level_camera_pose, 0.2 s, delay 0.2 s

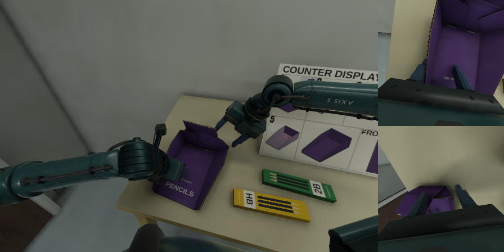R 120 357 371, -42 89 18, 82 46 -33, 68. L -46 410 289, 24 83 51, 92 -3 -40, 60. Base. Camera 1287, 0 64 77, 100 0 0
R530589343458589518582546467068 L488603322524583551592497460060 B500500500

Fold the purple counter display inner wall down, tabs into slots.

R529589340457589518582546467068 L488606322521584550592500461060
